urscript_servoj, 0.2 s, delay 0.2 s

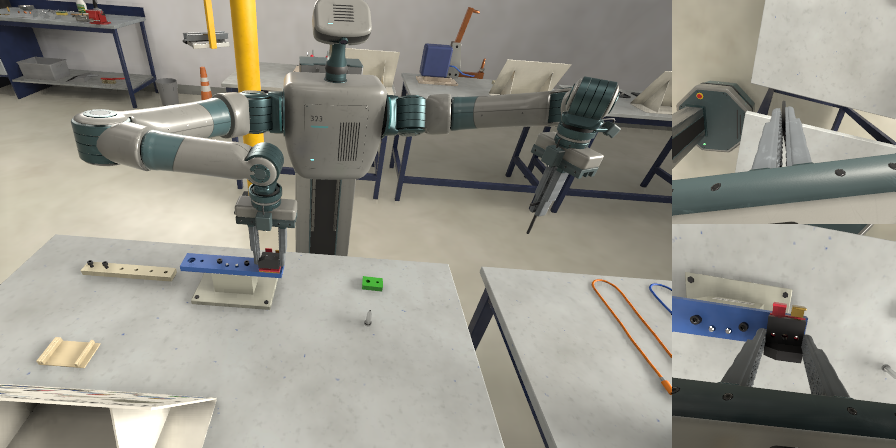R joints 100 44 -96 125 -82 87 -91, 482 -185 125, -2 0 -100, 14 99 -1, 50. L joints 122 69 -99 107 107 -106 -36, 498 450 279, 0 0 -100, 97 25 0, 5. Torso joints 679. Base. Camera 1150 -128 724, -80 12 -59, 10 99 6
servoj([1.7471, 0.7635, -1.6682, 2.1858, -1.4372, 1.5222, -1.5910]) # right
rq_move(156) # right
servoj([2.1311, 1.2129, -1.7335, 1.8758, 1.8672, -1.8513, -0.6319]) # left
rq_move(244) # left
set_torso([0.679])
set_base([0.000, 0.000, 0.0000])

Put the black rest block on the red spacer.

servoj([1.7350, 0.7632, -1.6733, 2.1872, -1.4533, 1.5150, -1.5890]) # right
rq_move(176) # right
rq_move(255) # left
